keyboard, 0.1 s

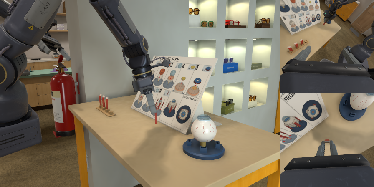R 38 224 752, 24 97 0, 0 0 -100, 16. L -360 31 978, 64 57 -51, -41 -32 -86, 110. Base. Camera 1103, -1 22 98, 100 3 0

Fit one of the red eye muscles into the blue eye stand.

R> d15 r3 s19 e2 x7
